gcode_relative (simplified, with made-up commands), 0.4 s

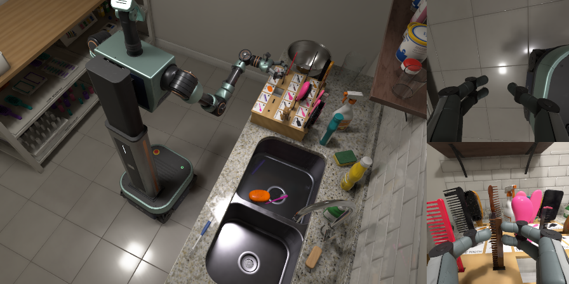R 561 -541 1087, 10 -100 0, -100 -10 0, 14, tips 0 -18 131, 12 13 131, -12 13 131. L 132 352 386, 8 13 -99, -2 -99 -13, 32, tips 0 25 145, 12 -24 147, -12 -23 146. Base. Camera -661 -806 2193, 48 26 -84, 53 -85 4

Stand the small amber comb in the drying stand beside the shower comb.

T1 G91 G1 X-0.2 Y0.5 Z-9.8 A0.0 B0.0 C0.0 S0.0
T2 G91 G1 X0.0 Y0.0 Z0.0 A0.0 B0.0 C0.0 S32.4
